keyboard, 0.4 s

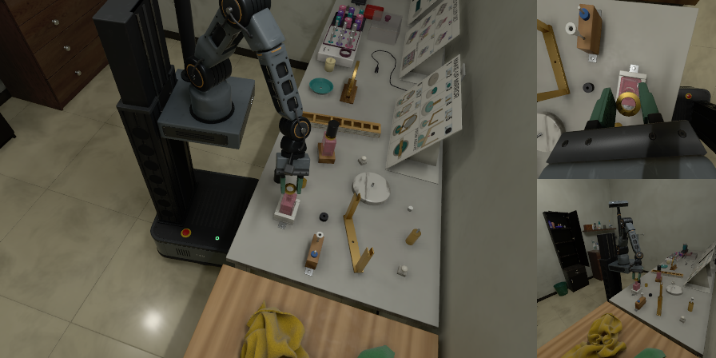R 112 862 623, 1 86 -51, -100 1 0, 37. Base. Camera 1777, 4 80 60, 100 -5 0

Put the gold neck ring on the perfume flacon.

> d1 f8 s10 x6
